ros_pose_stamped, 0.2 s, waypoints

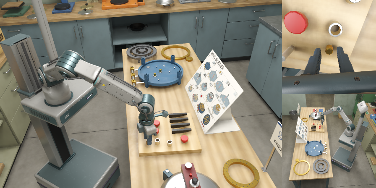R 661 -23 58, 0 0 -100, 76 -65 0, 31. Base. Camera 1044 -694 922, -41 68 -60, 87 49 -5
pose: {position: {x: 0.6606, y: -0.0232, z: 0.0576}, orientation: {x: -0.907, y: -0.420, z: 0.001, w: 0.000}}
gripper: {position: 0.0306}
base: {forward: 0.0000, left: 0.0000, turn_left: 0.000}

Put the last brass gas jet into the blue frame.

pose: {position: {x: 0.6607, y: -0.0231, z: 0.0444}, orientation: {x: -0.907, y: -0.420, z: 0.000, w: 0.000}}
